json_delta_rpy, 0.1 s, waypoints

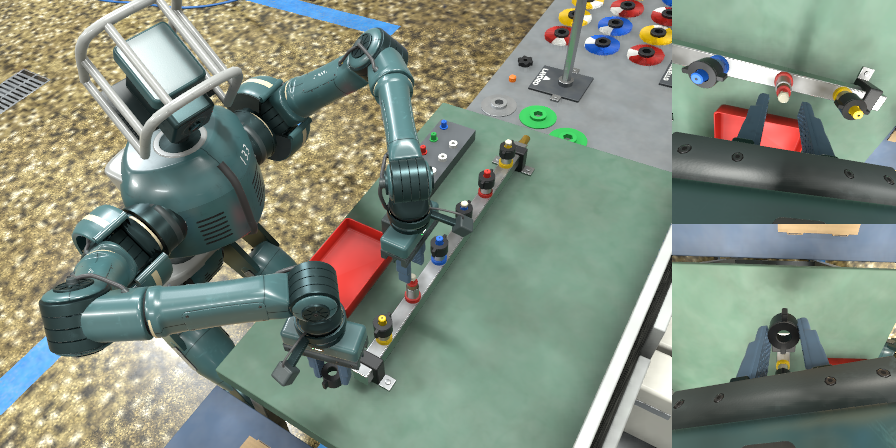R 494 -197 155, 0 0 -100, -97 -25 0, 31. L 492 42 142, 0 1 -100, 1 -100 -1, 34. Base. Camera 828 -512 986, -44 50 -74, 82 56 -11

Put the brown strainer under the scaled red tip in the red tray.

{"right": {"position": {"x": 0.5, "y": 0.7, "z": 0.6}, "rotation": {"roll": -0.1, "pitch": 0.0, "yaw": 0.5}, "grip": 0.00}, "left": {"position": {"x": 1.1, "y": 0.8, "z": -37.1}, "rotation": {"roll": -0.3, "pitch": -0.2, "yaw": -0.8}}, "base": {"forward": 0.0, "left": -0.1, "turn_left": 0.0}}
